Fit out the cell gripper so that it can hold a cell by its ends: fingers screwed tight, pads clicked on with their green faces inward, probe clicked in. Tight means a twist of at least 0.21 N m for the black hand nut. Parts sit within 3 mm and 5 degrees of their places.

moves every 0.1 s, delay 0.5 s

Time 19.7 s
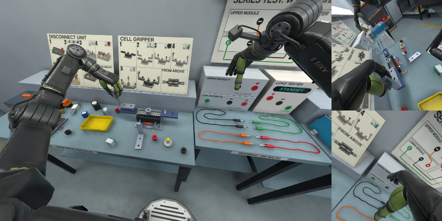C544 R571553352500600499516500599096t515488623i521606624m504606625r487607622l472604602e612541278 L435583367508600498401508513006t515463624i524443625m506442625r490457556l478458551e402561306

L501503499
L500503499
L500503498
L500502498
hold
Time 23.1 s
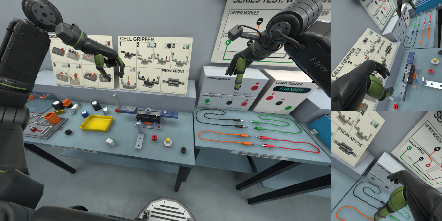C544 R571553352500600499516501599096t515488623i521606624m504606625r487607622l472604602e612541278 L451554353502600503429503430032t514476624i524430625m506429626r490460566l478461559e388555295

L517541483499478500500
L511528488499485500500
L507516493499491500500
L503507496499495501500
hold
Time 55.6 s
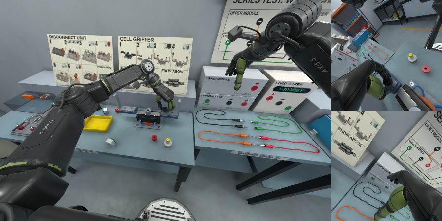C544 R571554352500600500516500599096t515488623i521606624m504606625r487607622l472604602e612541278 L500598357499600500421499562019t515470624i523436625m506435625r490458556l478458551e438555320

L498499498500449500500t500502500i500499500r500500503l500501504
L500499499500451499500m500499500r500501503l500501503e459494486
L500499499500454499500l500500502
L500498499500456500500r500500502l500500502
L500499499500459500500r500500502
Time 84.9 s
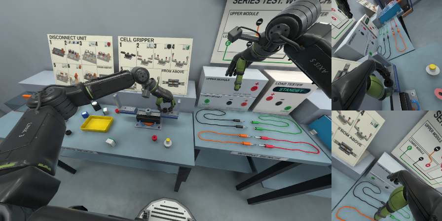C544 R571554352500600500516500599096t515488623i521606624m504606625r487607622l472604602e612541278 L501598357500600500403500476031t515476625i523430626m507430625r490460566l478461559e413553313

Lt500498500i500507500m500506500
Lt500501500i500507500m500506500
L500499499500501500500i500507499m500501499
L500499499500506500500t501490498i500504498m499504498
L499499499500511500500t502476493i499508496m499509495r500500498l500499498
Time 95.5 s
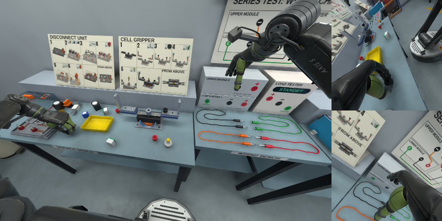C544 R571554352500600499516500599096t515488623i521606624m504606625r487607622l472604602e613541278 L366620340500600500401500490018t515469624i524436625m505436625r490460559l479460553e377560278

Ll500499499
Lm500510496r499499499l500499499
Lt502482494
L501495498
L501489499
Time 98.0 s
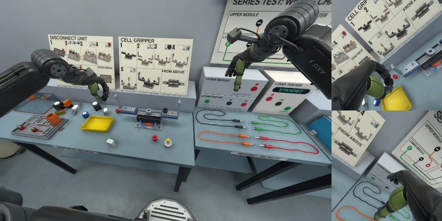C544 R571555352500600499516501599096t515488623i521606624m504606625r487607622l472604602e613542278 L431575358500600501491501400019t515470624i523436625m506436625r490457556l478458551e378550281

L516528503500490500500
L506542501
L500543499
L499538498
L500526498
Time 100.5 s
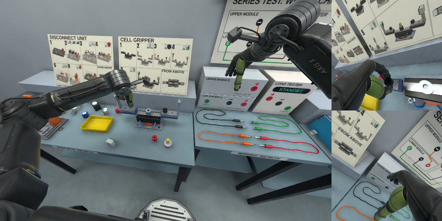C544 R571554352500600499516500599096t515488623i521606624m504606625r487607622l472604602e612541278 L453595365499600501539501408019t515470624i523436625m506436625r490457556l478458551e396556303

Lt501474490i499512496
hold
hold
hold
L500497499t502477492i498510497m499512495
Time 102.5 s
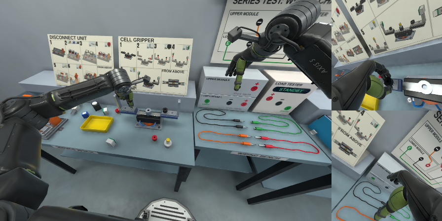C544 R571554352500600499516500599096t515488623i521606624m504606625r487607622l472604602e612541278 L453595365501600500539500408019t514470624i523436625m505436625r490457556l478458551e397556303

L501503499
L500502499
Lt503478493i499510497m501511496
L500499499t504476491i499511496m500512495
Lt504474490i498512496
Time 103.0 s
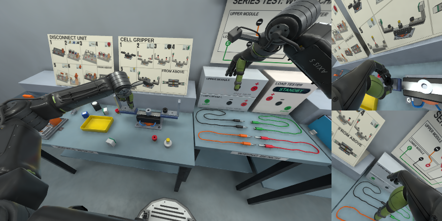C544 R571554352500600500516500599096t515488623i521606624m504606625r487607622l472604602e612541278 L453597365501600500539500408019t514470624i523436625m505436625r490457556l478458551e396557303

hold
Lt503475491
hold
hold
L500499500500520500500t503479493i499510497m501511496
L500500499500540500500t502483495i499508498m501509497
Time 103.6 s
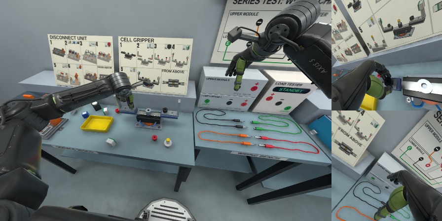C544 R571554352500600499516500599096t515488623i521606624m504606625r487607622l472604602e612541278 L453597365501600500539500408019t515470624i524437625m505437625r490457556l478458551e396557303

L500500499500548499500i499507498
L501500499500549499500t502482494m500509496
L501500499501547499500t502483495m500508497
L501499499501545499500t501484495i499507498
L501499499500544500500
L501499499500544500500e507502508
L501499499501545500500
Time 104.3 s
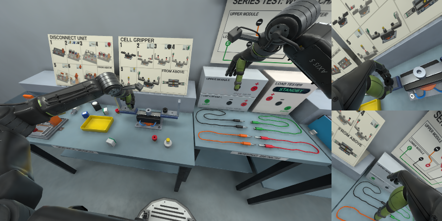C544 R571554352500600500516500599096t515488623i521606624m504606625r487607622l472604602e613541278 L453597365500600500484500401019t515471624i524437625m506436625r490457556l478458551e387557294

L501499499501547499500
L501499499500548500500
L501499499500548500500
L501499499500549500500e540495532
L501499499501549500500
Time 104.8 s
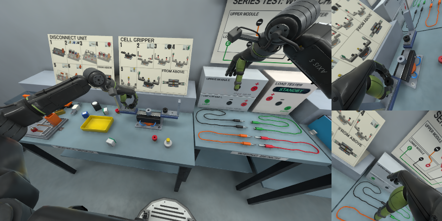C544 R571554352500600500516500599096t515488623i521606624m504606625r487607622l472604602e613541278 L453597365500600500411500454019t515471624i524437625m507437625r490457556l478458551e388558295

L500499499501550501500t500492498i499503499m500504498
L500499498500549501500t499500500i499500500m500499500
L500499498500532502500t500503500i500498500m500498500
L500501498500507502500t499504500i500496500m500496500
L500502498500482502500t499503500m500496500
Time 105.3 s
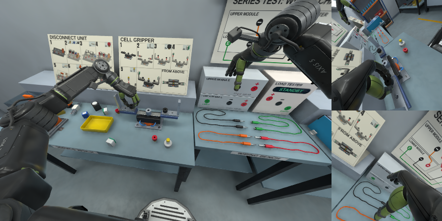C544 R571554352500600499516500599096t515488623i521606624m504606625r487607622l472604602e613541278 L453597365501600500406501533019t516471624i524436625m507436625r490457556l478458551e406558310

L499501498500462502500e465507484
L498499498500451501500i500498500m500498500
L498498498500448500500r500500503l500501501
L499499499500448499500r500501504l501502505e457504468
L500499499500447500500t499500500r500502507l500502504
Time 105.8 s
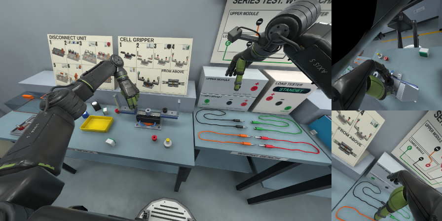C544 R570554352500600499516501599096t515488623i521606624m504606625r487607622l472604602e612541278 L454598365500600500428500570028t516475624i524432625m507432625r490457556l478458551e416557314

L501499498500450500500r500501504l500500504
L501499498501453500500r500500503l500501504
L501499499501460500500r500500502l501501504
L501498499501472499500r500500502e493493493
L501498499501482499500
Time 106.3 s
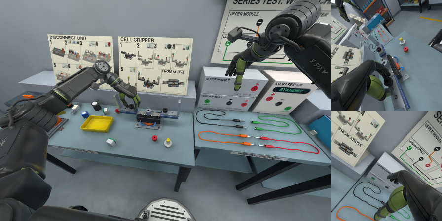C544 R571554352500600499516500599096t515488623i521606624m504606625r487607622l472604602e613541278 L453598365499600499402499483031t516476624i524430625m507430625r490458560l478460555e393559300

L500498499500486500500r500501501
L500499499500486500500
L500499499500486500500r500501501
L500499498500486501500
L501498498500483501500
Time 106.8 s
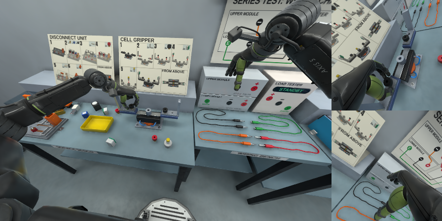C544 R571554352500600499516500599096t515488623i521606624m504606625r487607622l472604602e612541278 L454598365500600500430500429031t515476624i524430625m507430625r490459564l479461559e386556292

L501499499500471501500
L501499499500459501500
L501499499500452500500
L501499499500450500500
L501499499500449501500
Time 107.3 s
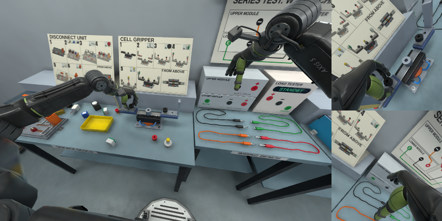C544 R571554352500600499516500599096t515488623i521606624m504606625r487607622l472604602e612541278 L453598365500600500451500413031t515476624i524430625m507430625r490460566l479461559e386556292

L500498500500449502500
L501499499500448501500e540496529
L501500498499448501500e539479526
L500499498499448501500e539471524
Re500499500 L499498499500448501500t500495500i500505500m500504500e540465519
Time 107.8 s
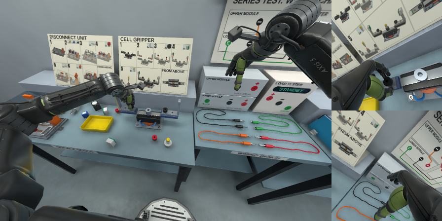C544 R571554352500600499516500599096t515488623i521606624m504606625r487607622l472604602e612541278 L453598365501600500529499404031t515476624i524430625m507430625r490460566l479461559e396557303

L499497499500449501500m500505500e539464514
L499497499500451501500t500495500i500505500e537472510
L499497499500467501500t500499500i499501500m499500500
Lt501489497i499505499m499505498r500500499l500500499e512495503
Lt503477492i498511496m499511495r500500497l500500498
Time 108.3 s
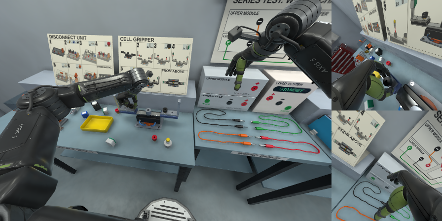C544 R571554352500600500516500599096t515488623i521606624m504606625r487607622l472604602e612541278 L454598365501600500596499470030t515476624i524430625m507431625r490460566l479461559e416547315

L499499498500500500500t504470488i498515495m500514494l501500497
Lr500500497
Lt504471488i498515495m500513495r500500497l501499497
hold
Lr500500497l500500498
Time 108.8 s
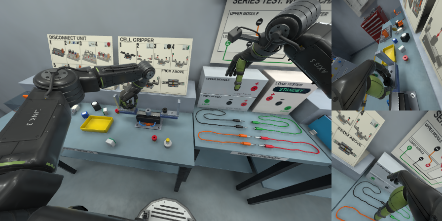C544 R570554352500600499516501599096t515488623i521606624m504606625r487607622l472604602e612541277 L453598365500600500596500528021t514471624i524436625m506435625r490460565l479461559e427539317

Lt502479493i497510497m500509497l500500499
Lt500494498i499503499m500503499r500500501l500500501
Lt500501500i500499500m500499500
Lt500503500i500497500m500497500
Lt500505500i500494500m500494500
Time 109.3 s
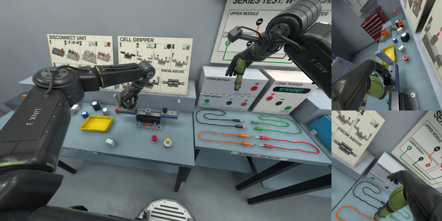C544 R570554352500600500516500599096t515488623i521606624m504606625r487607622l472604602e612541278 L453598364500600500596500528018t515470624i525437625m506436625r490460560l479461554e427539317

Lt500506500i500493500m500492500r500500502l500500502
Li499495500m500496500l500501502
Lt500502500i499498500r500500502l500501502
Lr500500502l500500502
Lr500500502
Lr500500502l501500502
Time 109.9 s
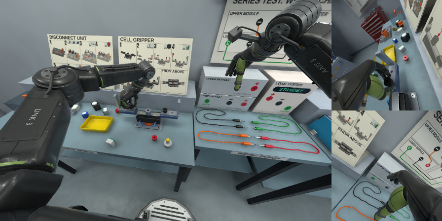C544 R571554352500600500516500599096t515488623i521606624m504606625r487607622l472604602e612541278 L453598364499600500596501528028t515475624i525432625m506431625r490460561l479460555e427539317

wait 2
Lt500496500i500504500m500504500
hold
Lt500496500i500504500m500504500
Lt500496500i500504500m500504500
Li500504500m500504500
Lt500496500i500504500m500504500
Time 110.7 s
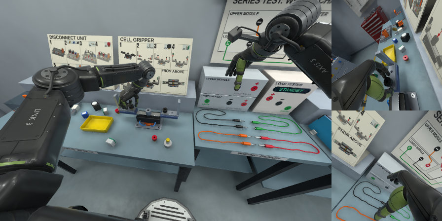C544 R570554352500600499516500599096t515488623i521606624m504606625r487607622l472604602e612541278 L453598365500600500596500528034t515478624i524429625m506429625r490460566l479461560e427539318

Lt501492498i499503499m500502499l500500499
Lt502479493i498509497m500508496r500500498l500500498
Lt504468486i498515494m499514493r500500497l501500497
Lt503471488i498514495m499513494r500500497
Lt503471489i498515495m499514495r500500497l501500497
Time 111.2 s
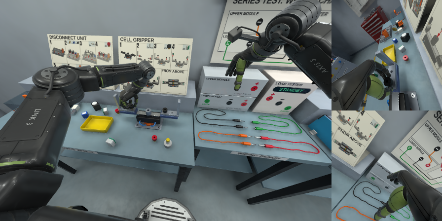C544 R570554352500600500516500599096t515488623i521606624m504606625r487607622l472604602e612541278 L453598365500600500596500528022t515472624i524436625m506435625r490460566l479461559e427539318

Lr500500497
Lt503476491i498513496m500511496r500500497l500500498
L499498499500505500500t502484495i499508498m501507497r500500497l500500498
L499498499500524500500l500500498e492484495
L499499499500543499500t501484495r500499497l500499498e481474489
L498499499500551499500t501483495
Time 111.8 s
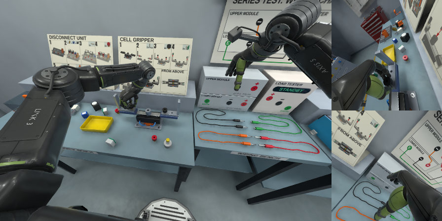C544 R570554352500600499516501599096t515488623i521606624m504606625r487607622l472604602e612541278 L453598364500600500596500528018t515470624i524437625m505437624r490460562l480461556e427539317

L498499499499552499500
L499499499499553500500r499499499l500499499
L499499499500553499500
L499499499500552499500
L499499499500552499500r500498499l500499499e462506473
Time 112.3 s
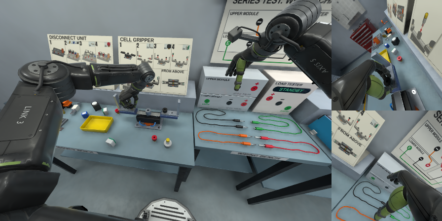C544 R570554352500600500516500599096t515488623i521606624m504606625r487607622l472604602e612541278 L453598365500600500599500484019t515471624i524437625m506436625r491460558l479461552e418532314

L499499499499552499500
L499499499499551499500
L499499499500546499500e479509481
L499499499500541499500
L500499499500537499500
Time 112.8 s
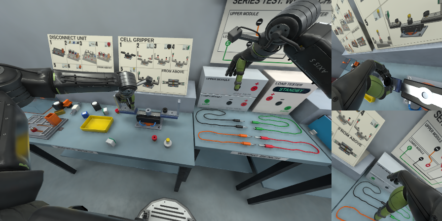C544 R571554352500600499516500599096t515488623i521606624m504606625r487607622l472604602e612541278 L453598365500600499532500405019t516471624i524437625m506437624r490458556l478459551e397533301

L500499499500535498500
L500499500500535498500
L500499500500536499500e504518508
L500499500499540500500e509528514
L500499500499543500500e516528520
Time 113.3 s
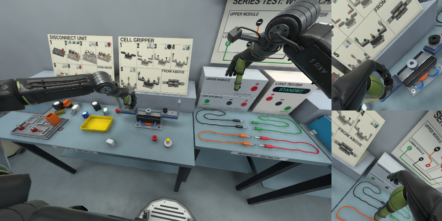C544 R571554352500600500516500599096t515488623i521606624m504606625r487607622l472604602e613541278 L453598365498600499456499410019t516470624i525436625m506436624r490457556l478459550e387538292

L500499499499547500500t499484495m500507498
L500499499499550500500
L500499499499552499500
L500499499499553499500t499487496i498507498m500506498
L500499499499554500500t499495499i499503499m500502499e557497533
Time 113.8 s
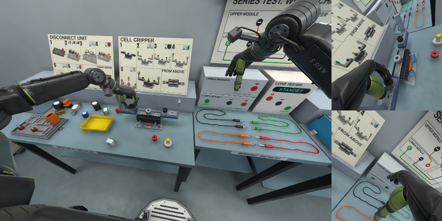C544 R571554352500600500516500599096t515488623i521606624m504606625r487607622l472604602e612541278 L453598365499600499408499460019t516470624i525436625m506436624r490457556l478459550e390548297

L500498499499550501500t500501500i500499500m500499500
L500498499500527501500t500503500i500497500m500497500
L499498498500500501500t500505500i500496500m500496500
L497498497500476501500
Re499501501 L497499497500459500500e460502481
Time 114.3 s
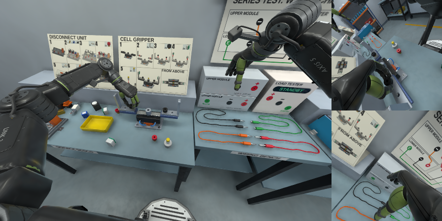C544 R571554352500600499516500599096t515488623i521606624m504606625r487607622l472604602e612541278 L453598365500600500421500561020t516470624i524435625m506435625r490457556l478459550e412551313

L499499498500462499500r500502504l501502502
L500498498500475499500t499501500i499500500l500502505
L501499499500481500500r500501503l500501504
L502499499500483500500r500501505l500500502
L501499499500483500500l501500502
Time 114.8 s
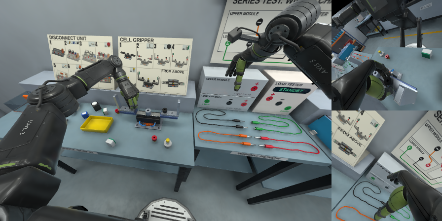C544 R570554351500600499516500599096t515488623i521606624m504606625r487607622l472604602e612541277 L453598365499600500420499560029t516475624i525431626m506431625r490457556l478459550e409551311

L500499498500481500500r500501504
L499499498500470500500l500500502e479496483
L499499498500458500500r500500502l500500502
L500498499501454500500
L501498499501456500500l500500502
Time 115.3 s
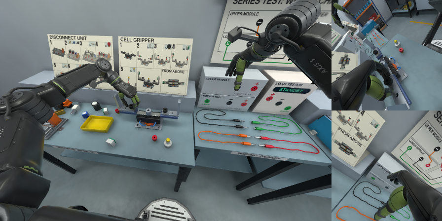C544 R571554352500600499516501599096t515488623i521606624m504606625r487607622l472604602e612541278 L453598365499600500402499519030t515476624i524430626m506431625r490460562l478460555e399551305

L501498499500459500500r500500501e488489485
L501499499500461500500
L501499498500462500500
L501499498500460500500
L501499499500457500500
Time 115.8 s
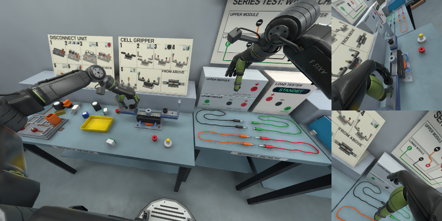C544 R571554352500600500516500599096t515488623i521606624m504606625r487607622l472604602e613541278 L453598365499600499411499454030t515476624i524430626m506431625r490460565l479461558e387549294

L501498500501454500500
L500498500501451501500
L500499499500449501500
L501499499500449501500
L501499499499448501500e540496531
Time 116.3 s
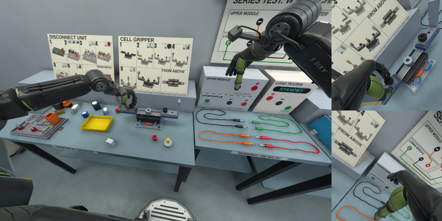C544 R571553352500600499516500599096t515488623i521606624m504606625r487607622l472604602e612541278 L453598364500600499467499406030t515476624i524430626m506431625r490460566l478461559e387544293

L500499499499448501500
L500499499499448501500e541495524
L500500498499448501500e543484520
L500498498499448501500i500506500m500505500e545476516
L500498498499449501500e545476512
